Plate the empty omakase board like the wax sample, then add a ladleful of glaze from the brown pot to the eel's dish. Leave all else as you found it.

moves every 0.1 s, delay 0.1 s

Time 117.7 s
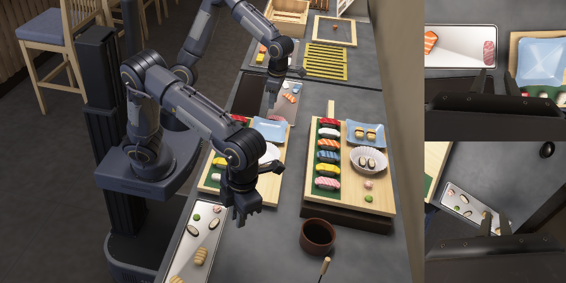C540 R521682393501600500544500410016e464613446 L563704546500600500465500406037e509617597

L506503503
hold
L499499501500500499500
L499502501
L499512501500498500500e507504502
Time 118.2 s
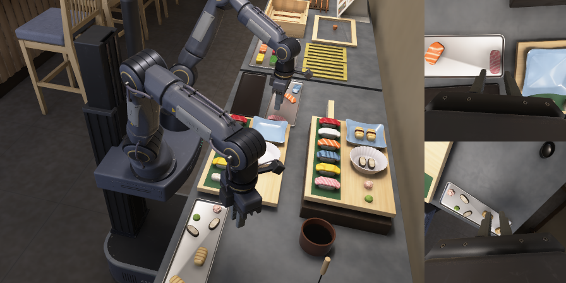C540 R521682393501600500544500410016e463613446 L568706549500600500463500407037e513619596

L499524501500496500500
L500530501
L499527500
L499520500
L499514501499499500500
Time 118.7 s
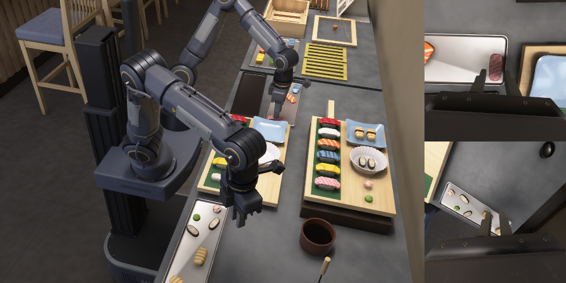C540 R521682393500600500544500410016e464613446 L568717549500600501466501406037e518621596

L501508505
L502503509
L502500509
L501499506
L501502502
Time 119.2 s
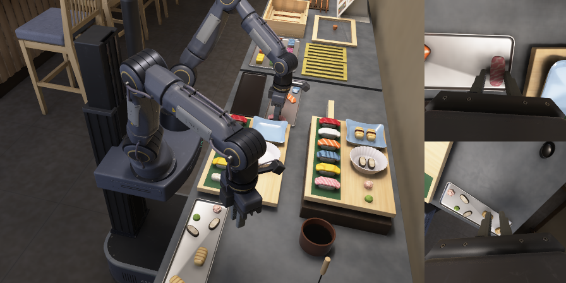C540 R521682393501600500544500410016e463613446 L569721551500600500467500405037e519622597

L500504501
L499504501
hold
hold
L499499500500500499487
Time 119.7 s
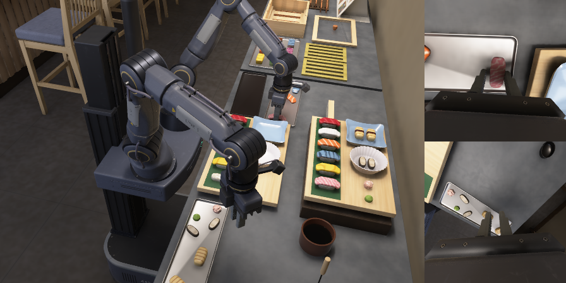C540 R521682393501600500544500410016e463613446 L569723552500600500467500406037e519623597

hold
hold
hold
hold
hold
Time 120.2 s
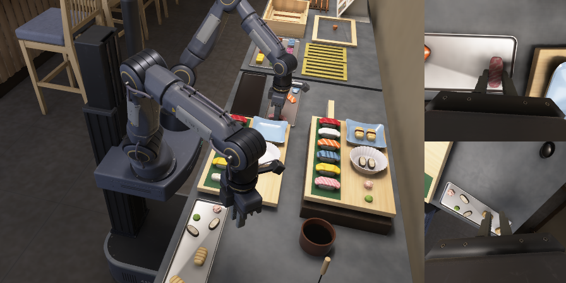C540 R521682393501600500544500410016e463613446 L569723552501600500467500406026e519623597

hold
hold
L499487500
L498474498
L494461490
L487458481500499500500
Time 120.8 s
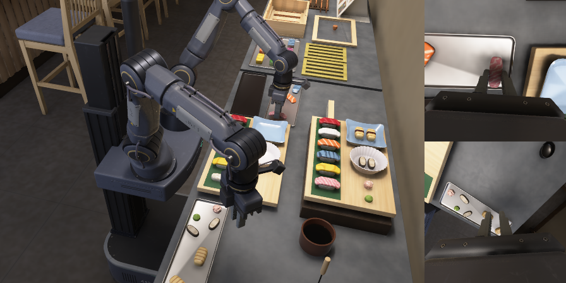C540 R521682393500600500544500410016e464613446 L569718551501600500467500406025e517621597

L480464469
L474473461500499501500
L470484455500499501500
L470491454500498500500
L469496452e510502480
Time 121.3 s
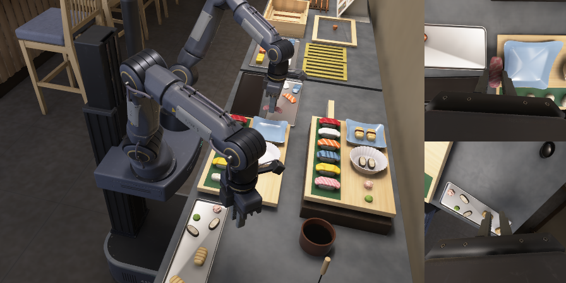C540 R521682393500600500544500410016e464613446 L559702535500600500469500405025e512617593

L469498452500499500500e513503478
L469500452
L469500454499498500500
L469499453
L469499453500499500500
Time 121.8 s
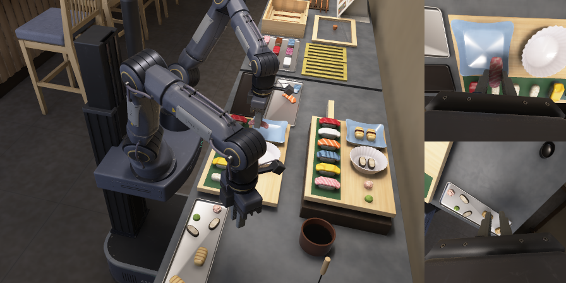C540 R521682392500600500544500410016e464613446 L543701510501600500471501404025e517618580

L469499452500499500500
L470500454
L469500453499499500500
L469500454499499500500
L469501453e499512457
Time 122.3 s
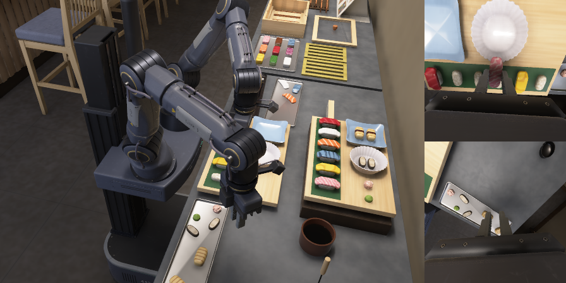C540 R521682392501600500544500410016e463613446 L528701486501600501473501404025e519620560

L470502454499499500500
L472504457
L474507462500498500500
L482513474
L489518484
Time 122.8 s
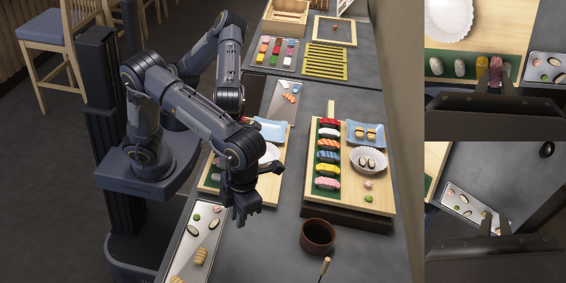C540 R521682392501600500544500410016e463613446 L514703463501600501475501403025e516626539

L496517494
L498513499499500500512
L499507501
hold
hold
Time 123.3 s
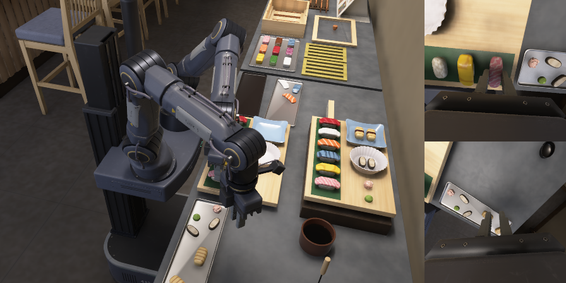C540 R521682392501600500544500410016e463613446 L511711458501600500476501403025e516629533

hold
hold
hold
hold
L502487505500501500500
L505475511500503500500
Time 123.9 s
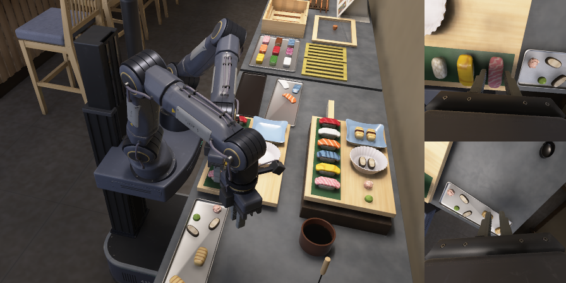C540 R521682392501600500544500410016e463613446 L511711458501600500476501403037e516629533

L514475526500506500500
L522485540500508500500e513488540
L528492549500509500500
L529495551500510500500
L529498551500511500500
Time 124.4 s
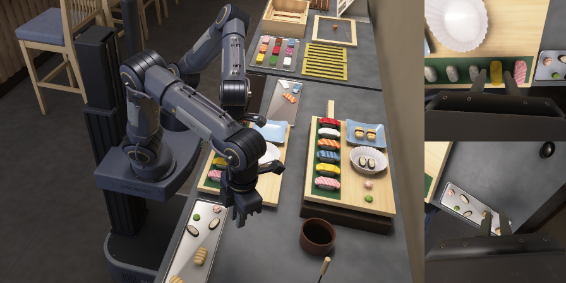C540 R521682392500600500544500410016e463613446 L521702475501600500464500407037e519624549

L528499550500510500500
L529499551501510500500
L529499551501510500500
L529500550500510500500e499498541
L529500551500510500500
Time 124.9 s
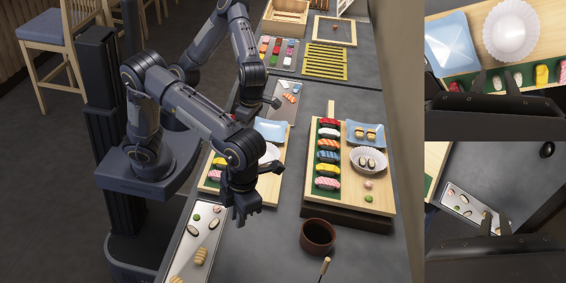C540 R521682392501600500544500410016e464613446 L536702500501600500448500415037e520620572

L529499551500510500500
L528499550501510500500
L528499549501510500500
L528500549500510500500
L529500550500510500500
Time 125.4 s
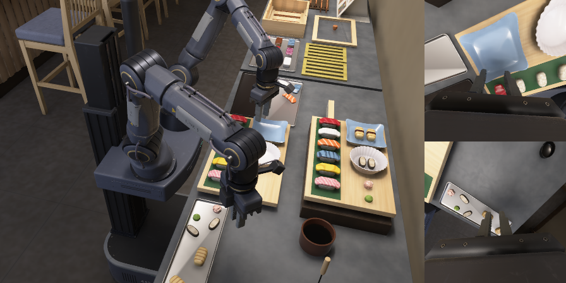C540 R521682392501600500544500410016e464613446 L551702526500600500433500425037e515618590

L528500550500510500500
L529500549501510500500
L529501550501510499500
L528503549501510499500
L529504550500510500500e501507516
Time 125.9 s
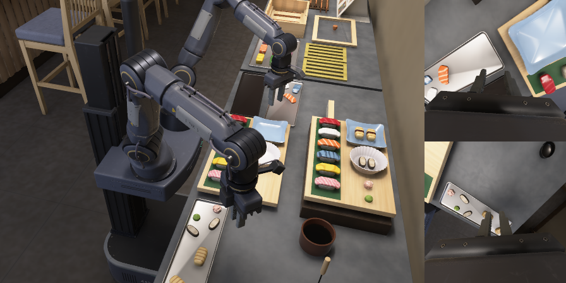C540 R521682393501600500544500410016e464613446 L566702551500600500421500438037e510619600

L528505549500510500500
L529506550500510500500
L527507548500510499500
L526507545501509499500
L523507540501509500500
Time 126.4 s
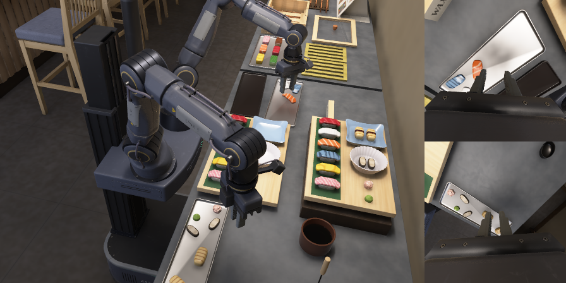C540 R521682393501600500544500410016e464613446 L580705576500600499412500453037e512623607

L519506533500507500500
L511504520500504500500
L503501508
hold
hold
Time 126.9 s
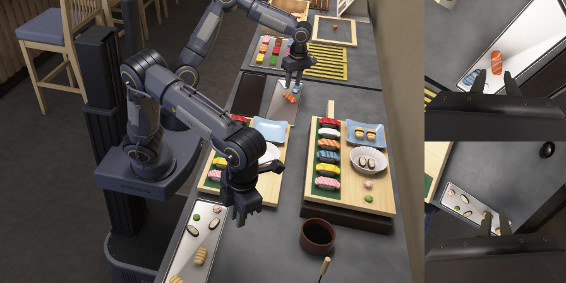C540 R521682393501600500544500410016e463613446 L587708587499600500408499460037e516627611

hold
hold
L499499499
hold
hold
L499499500
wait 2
L498512499500494499500
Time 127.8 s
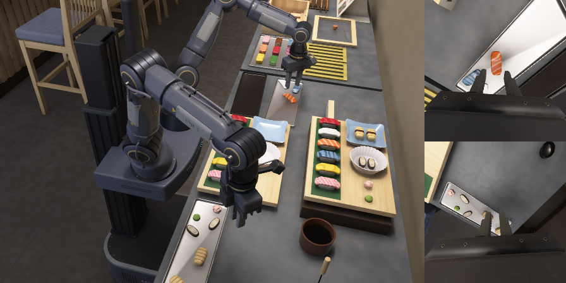C540 R521682393501600500544500410016e464613446 L587708587500600500408500460037e515626610

L497525499500489499500
L496531499500490500500
L498527501500495500500
L499520501
L499515501e506507505
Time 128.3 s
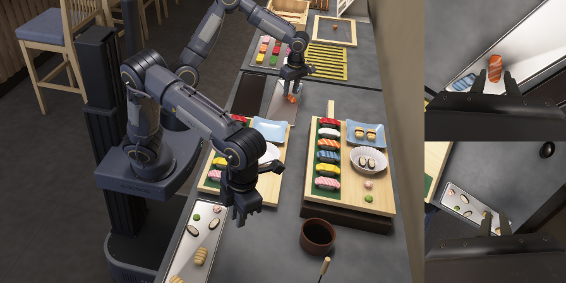C540 R521682393501600500544500410016e464613446 L586718587500600500414500450037e518628611

L499508500
hold
hold
L499499500500500500487
hold
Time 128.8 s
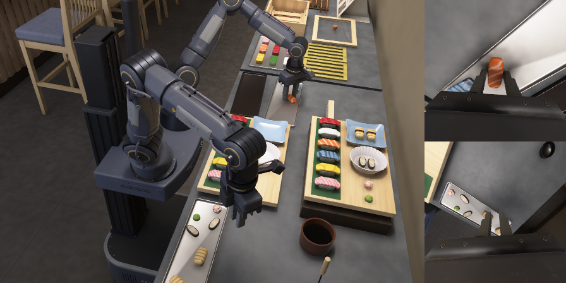C540 R521682393501600500544500410016e463613446 L586723587500600500414500450037e520630612

hold
hold
hold
hold
hold
L499486500500498500500
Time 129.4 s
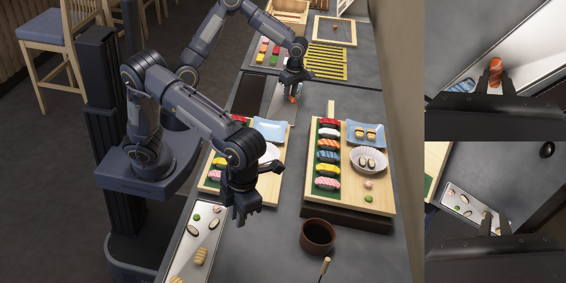C540 R521682393501600500544500410016e463613446 L586723587500600500414500450025e520630612

L497471497500496500500
L491458488500493499500
L483457479500491500500
L474464468500489500500
L468475460500489500500
